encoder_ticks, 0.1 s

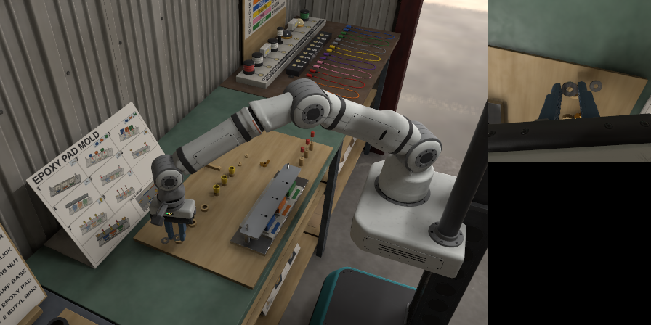R joints -39 55 62 0 63 -65, 596 442 71, -1 0 -100, 97 24 -1, 23. Torso joints 512. Base. Camera 96 1122 986, 31 -71 -63, -92 -40 0
1600,2675,2755,2050,2767,1310,23,512,0,0,2048

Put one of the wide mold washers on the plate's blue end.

1594,2587,2866,2051,2742,1456,17,512,0,0,2048
